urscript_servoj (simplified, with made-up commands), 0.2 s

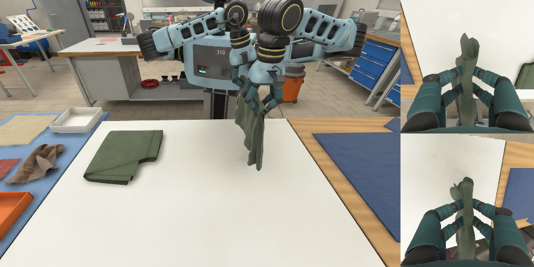R joints 104 -9 -70 85 106 -93 -12, 295 182 306, -10 25 -96, -34 90 27, 3, tips 18 -9 128, 19 11 129, -19 12 129, -19 -9 128. L joints 123 52 -99 98 -68 104 -22, 452 241 306, 0 0 -100, 35 -94 0, 3, tips 18 10 128, 19 -9 128, -19 -10 129, -19 10 129. Torso joints 675. Base. Camera 926 238 571, -73 -27 -62, -34 94 -1
right: servoj([1.8122, -0.1569, -1.2205, 1.4764, 1.8477, -1.6225, -0.2062])
right: rq_move(248)
right: set_thumb([0.018, -0.009, 0.128])
right: set_index([0.019, 0.011, 0.129])
right: set_middle([-0.019, 0.012, 0.129])
right: set_ring([-0.019, -0.009, 0.128])
left: servoj([2.1426, 0.9032, -1.7205, 1.7148, -1.1789, 1.8179, -0.3846])
left: rq_move(248)
left: set_thumb([0.018, 0.010, 0.128])
left: set_index([0.019, -0.009, 0.128])
left: set_middle([-0.019, -0.010, 0.129])
left: set_ring([-0.019, 0.010, 0.129])
set_torso([0.675])
set_base([0.000, 0.000, 0.0000])

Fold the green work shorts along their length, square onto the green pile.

right: servoj([1.8117, -0.1577, -1.2197, 1.4766, 1.8483, -1.6215, -0.2058])
right: rq_move(255)
right: set_thumb([0.018, 0.016, 0.112])
right: set_index([0.019, -0.028, 0.098])
right: set_middle([-0.019, -0.028, 0.097])
right: set_ring([-0.019, 0.028, 0.098])
left: servoj([2.1431, 0.9036, -1.7203, 1.7134, -1.1793, 1.8207, -0.3881])
left: rq_move(255)
left: set_thumb([0.019, -0.016, 0.112])
left: set_index([0.019, 0.027, 0.098])
left: set_middle([-0.019, 0.028, 0.099])
left: set_ring([-0.019, -0.027, 0.099])
set_base([0.011, -0.047, -0.0002])
